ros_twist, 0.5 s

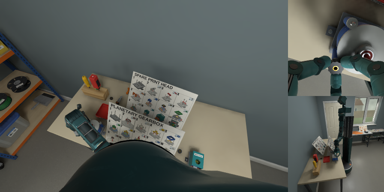R 462 282 93, 0 0 -100, -68 -73 -1, 20, tips 0 -18 152, 15 9 152, -16 9 152. Base. Camera 99 -16 861, 55 -13 -82, -23 -97 0

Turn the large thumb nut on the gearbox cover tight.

twist: {linear: {x: -0.001, y: 0.000, z: -0.001}, angular: {x: -0.01, y: 0.00, z: 0.21}}
gripper: {position: 0.023}
thumb: {thumb_x: 0.000, thumb_y: -0.031, thumb_z: 0.013}
index: {index_x: 0.030, index_y: 0.020, index_z: 0.017}
middle: {middle_x: -0.033, middle_y: 0.023, middle_z: 0.017}
cmd_vel: {linear: {x: 0.000, y: 0.000}, angular: {z: 0.000}}
